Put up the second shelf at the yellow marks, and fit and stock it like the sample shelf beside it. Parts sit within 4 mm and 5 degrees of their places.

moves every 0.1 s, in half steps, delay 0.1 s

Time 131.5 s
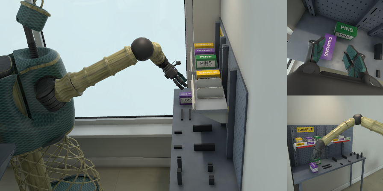C529 R544749729561579494492499400065e485647630

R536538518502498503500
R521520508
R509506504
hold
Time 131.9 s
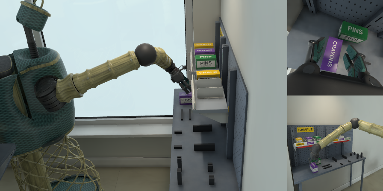C529 R551756733559581495493499400065e487653634

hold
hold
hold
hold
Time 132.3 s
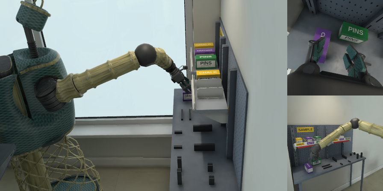C529 R551756733559581495493500400065e487653633

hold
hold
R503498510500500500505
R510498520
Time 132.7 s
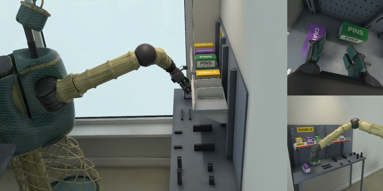C529 R551756733559581495493500400065e487653634

R518500538500498500500
R524502551500496500500
R526510547500496500500
R522522536
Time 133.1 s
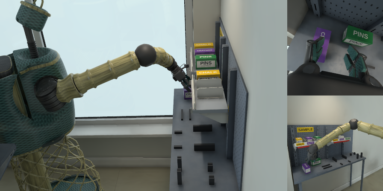C529 R555756742559581496495500400070e486657642

R516536519502498499500
R511542507
R507536500
R505536497
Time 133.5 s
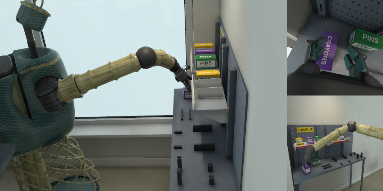C529 R558762746559580499496502400071e487662645

R504534495
hold
R502530492491500501506
R501530490489500502500
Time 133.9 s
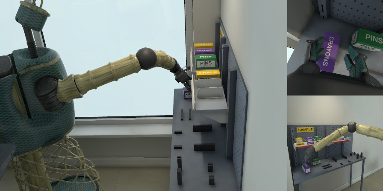C529 R559763746560580501496505400072e487663645

hold
hold
R501530490489500502490
hold
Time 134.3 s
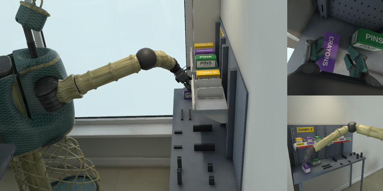C529 R558762746559581501496505400070e487663644

R503530489488500500484
hold
hold
hold
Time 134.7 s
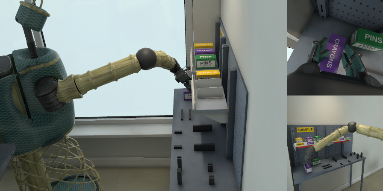C529 R559763746559581500495504400054e487663645

hold
R500528493494498501490
hold
hold
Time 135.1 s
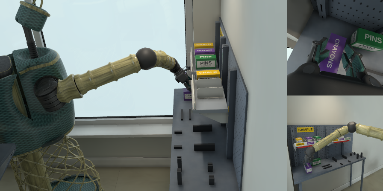C529 R559763746559581500495504400054e487663644

R501530495491500501500
hold
hold
R501518495493500500510
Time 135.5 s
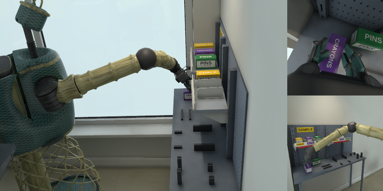C529 R559763746559581500495503400054e487663645

R502504496493500500505
R501484502493502500500
R499460505496506500500
R500458504497512499500
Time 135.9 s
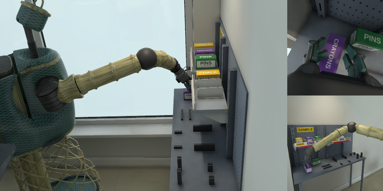C529 R559761746559581497494500400066e486661646

R501474502499514498500
R501490502
R499496503500504500500
hold
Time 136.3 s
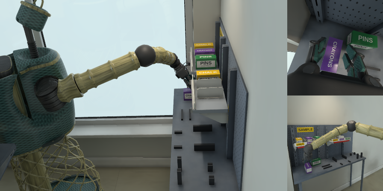C529 R559756746559581492487500401063e486659648

hold
hold
hold
hold
R502506499500500500506
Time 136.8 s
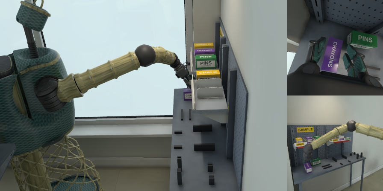C529 R559756746559581492486500401064e486660649

R502514499
R504524500
R506532499
R506536499
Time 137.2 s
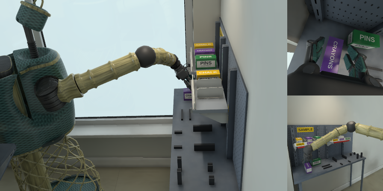C529 R560760746558581492486500401070e486663649

R504534500500498500500
R503526501
R502518499
hold
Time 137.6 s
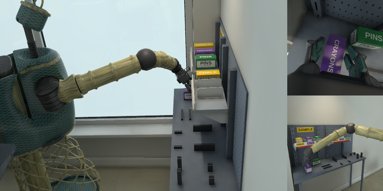C529 R561766746558581492487500401070e487666650

hold
hold
R500500500500500500483
hold
hold
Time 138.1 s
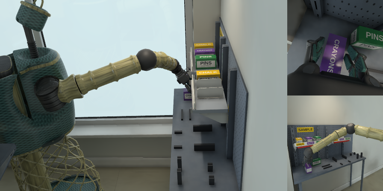C529 R561767746558581492487500401067e487666650

hold
hold
hold
R496494500500500500497
R488486503
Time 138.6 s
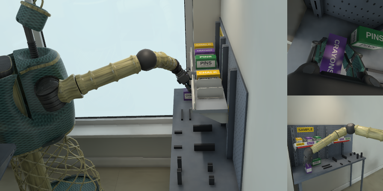C529 R561767746558581492487500401055e487666650

R467480503
R446480507
R431490509
R428502508
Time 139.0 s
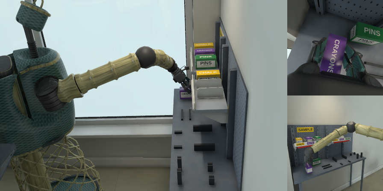C529 R551763747559581493487500401055e486661649

R445512505
R469516502
R487514501
R496508500
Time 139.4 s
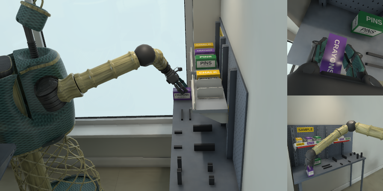C529 R543766748559581492487500401055e485660650

R498502501
hold
hold
hold
R500500500500500500523
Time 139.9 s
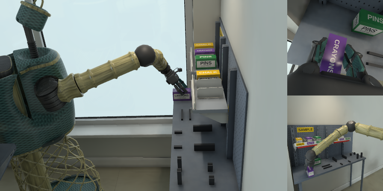C529 R543767748559581492487500401055e485660650

hold
hold
hold
R498500501500500504500
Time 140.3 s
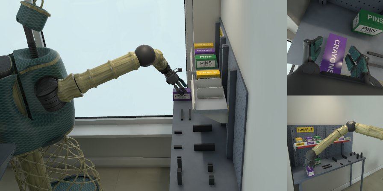C529 R543767748558581492487500401078e485660650

R497500502502500511500
R496502500502500520500
R491504501503500533500
R491504501507500543500
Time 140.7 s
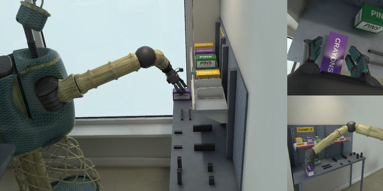C529 R542767748546589493487499401078e487663647

R489504502507500547500
R489506502507502547500
R489506504506500545500
R489504502504500537500
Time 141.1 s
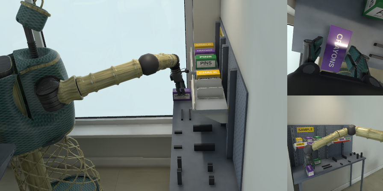C529 R539768749513599498487500401078e489673644

R493502500504500526500
R497500499502500515500
R498500501
hold
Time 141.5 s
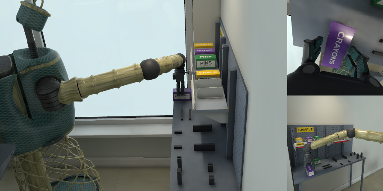C529 R539769748500600499487499401078e490678644

hold
hold
hold
R500500500500500500475
hold
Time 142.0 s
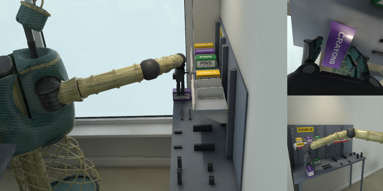C529 R538769749500600499487499401078e490678644

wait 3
R500500500500500500497
R500500500500500500497
R500500500500500500497
hold
R496496500
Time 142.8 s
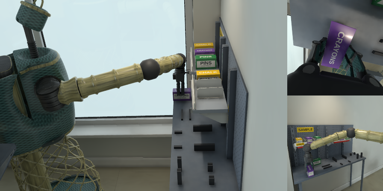C529 R538769749500600499487499401055e490678644

R490488499
R479472489500492500500
R467454473500482500500
R456442454500470500500
